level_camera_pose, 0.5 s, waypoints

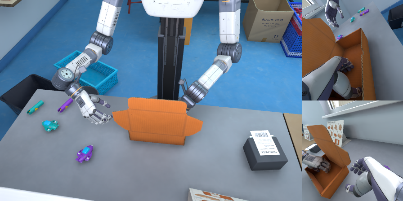R -192 713 596, 69 69 21, 20 10 -97, 43, tips 15 18 124, 21 76 125, 4 76 125, -12 77 121, -27 79 109. L 72 832 610, 0 100 -1, 94 1 34, 63, tips 17 -7 124, 21 -86 125, 4 -84 125, -13 -87 122, -27 -89 109. Base. Camera 1608, -1 74 68, 100 1 0
R452678399569569521520510403043t500500500i500500500m500500500r500500500l500500500 L518708403500600499594501534063t500500500i500500500m500500500r500500500l500500500 B500500500

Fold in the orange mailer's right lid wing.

R451678375586551498490514401060t501491500i500508500m500509500r500508500l500507500 L519710403500600500594500534063t498499500i500501500m499498500
